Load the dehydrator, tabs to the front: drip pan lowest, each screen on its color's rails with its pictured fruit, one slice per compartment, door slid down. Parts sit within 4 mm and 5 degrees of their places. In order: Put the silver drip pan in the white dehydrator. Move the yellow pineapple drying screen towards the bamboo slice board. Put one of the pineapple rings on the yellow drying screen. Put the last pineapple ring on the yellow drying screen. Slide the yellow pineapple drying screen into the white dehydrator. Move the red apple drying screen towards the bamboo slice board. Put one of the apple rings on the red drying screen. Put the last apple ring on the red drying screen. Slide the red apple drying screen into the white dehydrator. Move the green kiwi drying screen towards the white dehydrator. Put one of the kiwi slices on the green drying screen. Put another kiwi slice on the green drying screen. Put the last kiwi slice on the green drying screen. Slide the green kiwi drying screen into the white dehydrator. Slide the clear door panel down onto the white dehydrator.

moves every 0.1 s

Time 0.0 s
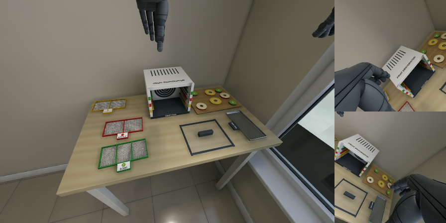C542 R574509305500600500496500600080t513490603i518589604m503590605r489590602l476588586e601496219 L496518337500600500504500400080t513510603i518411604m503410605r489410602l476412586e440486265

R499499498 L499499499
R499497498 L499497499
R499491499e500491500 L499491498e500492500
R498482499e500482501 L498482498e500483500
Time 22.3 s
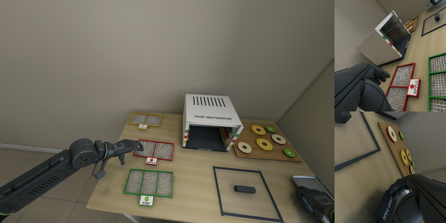C542 R636643278538592499501500600050t512508605i520571605m505571606r491535547l482535542e591602188 L462626317517598513422521442080t513510603i518411604m503410605r489410602l476412586e384593247

R454495509500477500500e492499494
R451498510500476500500e492501495
R450500511500476500500e491505498
R451500511501475500500e494504499
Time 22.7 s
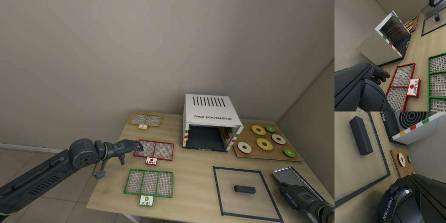C542 R621642281538592509475501597050t512508605i520571605m505571606r491536547l482535542e588602186 L462627317517598512422521442080t513510603i518411604m503410605r489410602l476412586e384593247

R450500511501475501500e499501500
R450500510500475501500
R450499510500475501500
R451500510500475501500
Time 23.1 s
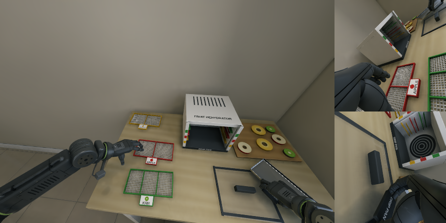C542 R604642285533592519449501586050t512508605i520571605m505571606r491536547l482535542e589601186 L462626317517598513422521442080t513510603i518411604m503410605r489410602l476412586e384593247

R451500511500475501500
R451500511500475500500
R451499512500475500500
R451499512500475501500e518504520
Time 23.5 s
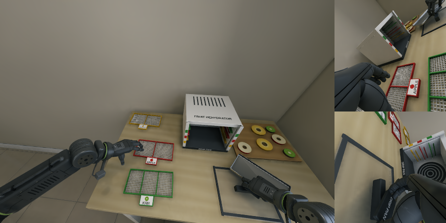C542 R588642289527592527427501568050t512508605i520571605m505571606r491536547l482535542e595600190 L462626317517598513422521442080t513510603i518411604m503410605r489410602l476412586e384593247

R451499512500475501500
R451499512501475501500
R452499512501475501500
R452499512501475501500e524505539
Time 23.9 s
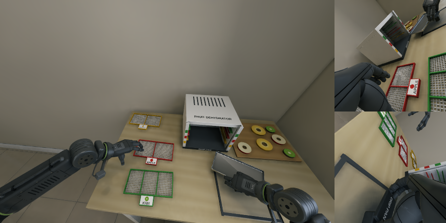C542 R572643294518592534411500545050t512508605i521571605m505571606r491536547l482535542e601603198 L462627317517598512422521442080t513510603i518411604m503410605r489410602l476412586e384593246

R452500512500475500500e524506544
R453500513500476500500
R460503517500479500500
R469505522500483501500
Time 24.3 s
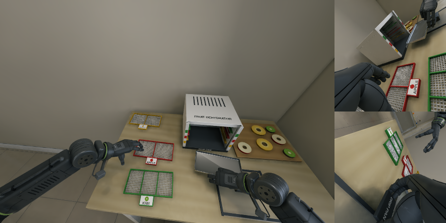C542 R556643298508592537402501520050t512508605i521571605m505571606r491536547l482535542e607605213 L462626317517598513422521442080t513510603i518411604m503410605r489410602l476412586e384593246

R481507525500489501500
R490507523500494501500
R497505515
R499503507
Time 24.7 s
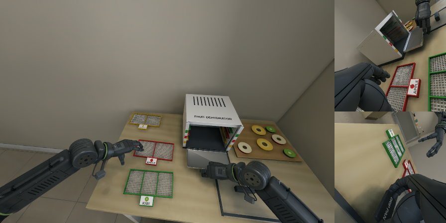C542 R551645305504593537401500511050t512508605i521571605m505571606r491536547l482535542e607609225 L462627316517598512422521442080t513510603i518411604m503410605r489410602l476412586e384593246

hold
R500499500
R500499500501500500500
hold
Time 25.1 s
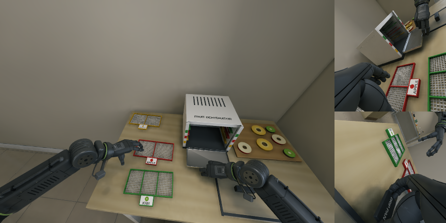C542 R551646307504593537401500510050t512508605i521571605m505571606r491536547l482535542e607609226 L462626316517598513422521442080t513510603i518411604m503410605r489410602l476412586e384593246

R501499500501499500500
R501498502501498501500
R502498504501498502500
R502499506
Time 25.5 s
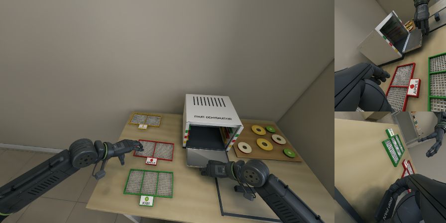C542 R551646307502592538400499509050t512508605i521571605m505571606r491536547l482535542e608609226 L462626316517598512422521442080t513510603i518411604m503410605r489410602l476412586e384593246

R502499506
R501500506
R501499506
R500499506
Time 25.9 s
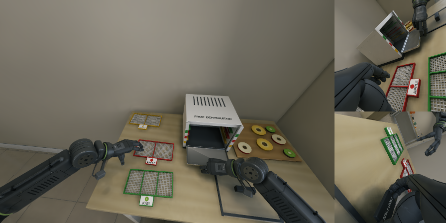C542 R551646310501592538400498508050t512508605i521571605m505571606r491536547l482535542e608609228 L462627316517598512422521442080t513510603i518411604m503410605r489410602l476412586e384593246

R501499506
R501499506
R501499506
R500499506
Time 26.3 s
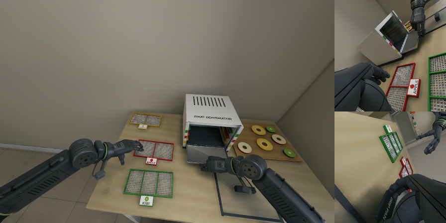C542 R552646312501592538400498508050t512508605i521571605m505571606r491536547l482535542e607610230 L462626316517598512422521442080t513510603i518411604m503410605r489410602l476412586e384593246

R500499506
R501499506
R501500505
hold
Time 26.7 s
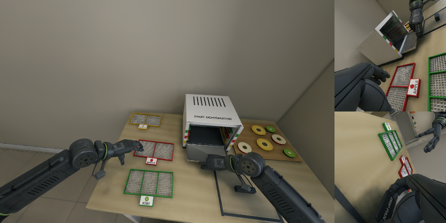C542 R552646314501592538400498508050t512508605i521571605m505571606r491536547l482535542e607610232 L462627316517598512422521442080t513510603i518411604m503410605r489410602l476412586e384593246

R500499501i497482497m500482494
hold
hold
R500499506500500500500
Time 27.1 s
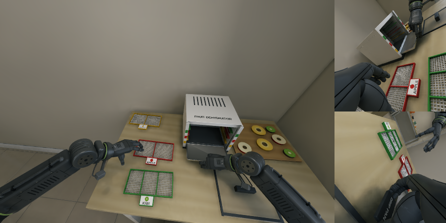C542 R552646315501592538400498508050t512508605i519570605m505570605r491536547l482535542e607610233 L462626316517598512422521442080t513510603i518411604m503410605r489410602l476412586e384593246

R500499514499500500500
R501499521e493507521
R502499524
R502499525
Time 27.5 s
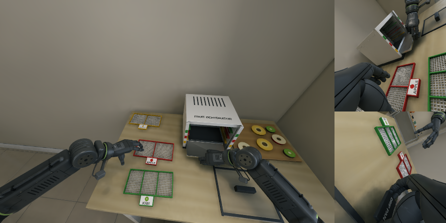C542 R552646321501593537400498508050t512508605i519570605m505570605r491536547l482535542e605612239 L462626316517598512422521442080t513510603i518411604m503410605r489410602l476412586e384593246

R503499525
R503499525
R503499525t502535491i499483498m500483495
R502499523
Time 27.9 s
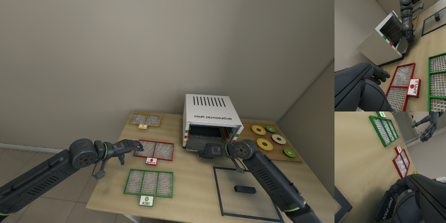C542 R553646330501593537400498508050t512507605i519570605m505570605r491536547l482535542e603613246 L462626316517598513422521442080t513510603i518411604m503410605r489410602l476412586e384593246

R502499520
R502499512
hold
R501498501
